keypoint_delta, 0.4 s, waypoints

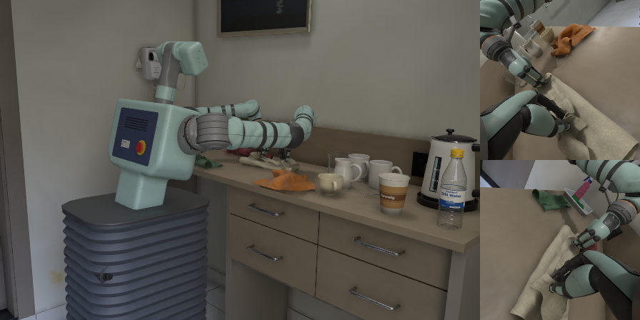R 196 370 1864, 4 100 -9, -66 9 74, 0, tips 13 36 105, 17 49 105, 3 44 106. L 94 370 1972, -13 99 6, -71 -13 69, 0, tips 15 -38 104, 18 -50 105, 3 -40 106. Base. Camera 1259, 0 20 98, 100 -2 0

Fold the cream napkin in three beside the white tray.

R495509503495497480495498480t502516493i500492496m501492496 L500511489473494496473497496t499485494i500509497m501505497 B500500500
